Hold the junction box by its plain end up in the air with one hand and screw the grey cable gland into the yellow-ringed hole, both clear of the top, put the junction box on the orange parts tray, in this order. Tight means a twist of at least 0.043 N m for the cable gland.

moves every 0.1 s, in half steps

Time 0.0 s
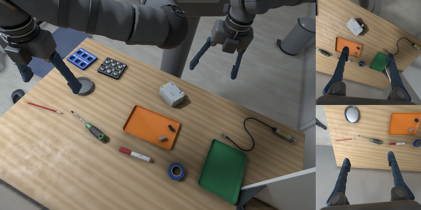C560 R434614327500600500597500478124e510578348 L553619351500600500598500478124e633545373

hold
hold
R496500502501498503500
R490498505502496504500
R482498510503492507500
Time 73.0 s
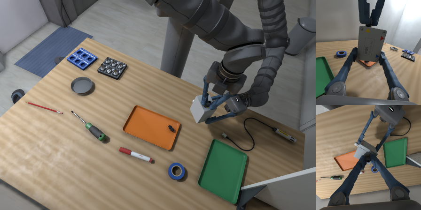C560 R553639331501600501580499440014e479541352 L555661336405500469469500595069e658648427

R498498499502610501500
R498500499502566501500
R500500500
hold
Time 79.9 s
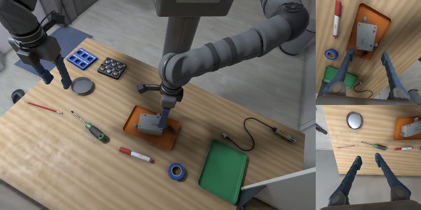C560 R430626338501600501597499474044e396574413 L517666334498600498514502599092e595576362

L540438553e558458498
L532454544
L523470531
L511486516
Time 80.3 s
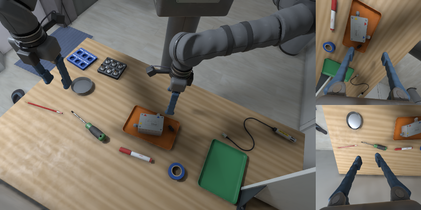C560 R431626338501600501597499474044e396574413 L523655344498600498514502599092e604569362

L506494506
hold
hold
hold
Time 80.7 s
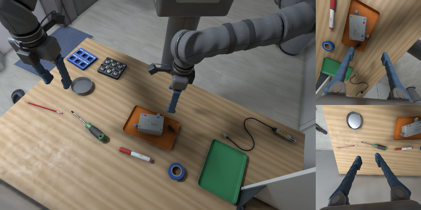C560 R430626338501600501597499474044e396574413 L524654344498600499514502599092e605569362

hold
hold
hold
hold
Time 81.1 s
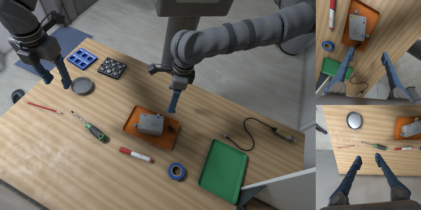C560 R430626338501600501597499474044e396574413 L524654344498600499514501599092e605569362

hold
hold
hold
hold
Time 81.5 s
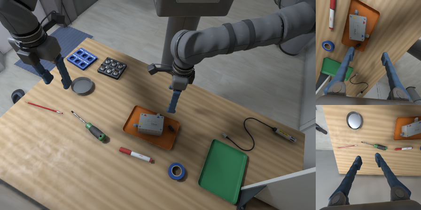C560 R430626338501600501597499474044e396574413 L524654344498600499514501599092e605569362

done
